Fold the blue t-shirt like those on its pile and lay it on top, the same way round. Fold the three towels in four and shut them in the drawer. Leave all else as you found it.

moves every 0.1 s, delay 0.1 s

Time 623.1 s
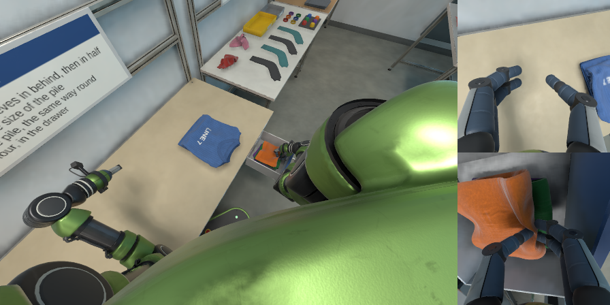C563 R588741365488599507584514448000t500491642i512509646m488508646e562651291 L381647301466579551579494562039t500529646i512473646m488473647e443655223 E474563

R500499499
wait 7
Rt500524486i500477488m500478488
Rt500511494i500490494m500491494
R499499500t500494501i500505499m500506499
Rt500487503i500510500m500512500
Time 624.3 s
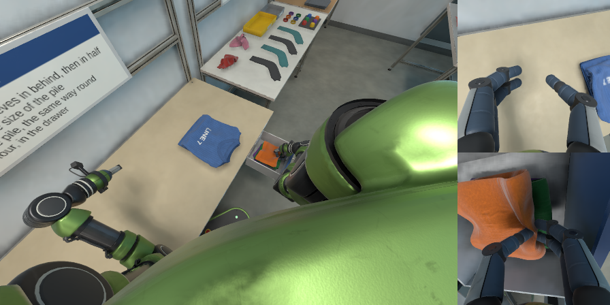C563 R588741365488599507584514448001t500491643i512510646m488509646e562651290 L381647301466579551579494562039t500529646i512473646m488473647e443655223 E474563

Rt500486504i500510500m500512501
R500499499t500488503i500508501
Rt500496501i500503501m500503501
Rt500501500
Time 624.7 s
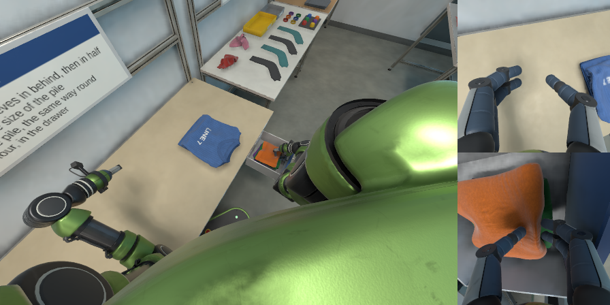C563 R588741365488599507584514448026t500478646i512521646m488521647e562651291 L381647301466579551579494562039t500529646i512473646m488473647e443655223 E474563

Ri500499500m500499500
R499499499
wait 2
R499499500
hold
R499499500
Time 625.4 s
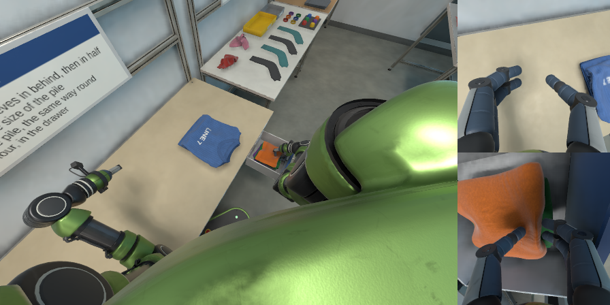C563 R588741365488599507584513448025t500478646i512521647m488521647e561651290 L381647301466579551579494562039t500529646i512473646m488473647e443655223 E474563

hold
R499497499
R499494499
R499489499
R499483500
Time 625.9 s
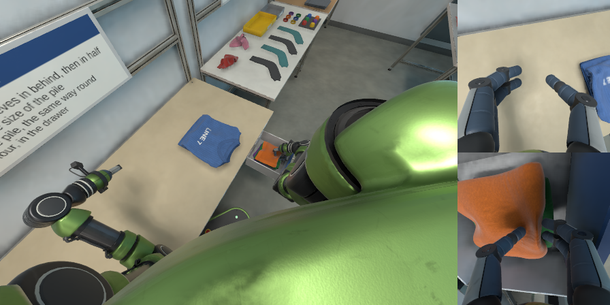C563 R587740365488599507584513448025t500478646i512521647m488521647e561651290 L381647301466579551579494562039t500529646i512473646m488473647e443655223 E474563

R499477500500499500500
R499471500501499500500
R501466500503496498500
R503463500506493494500
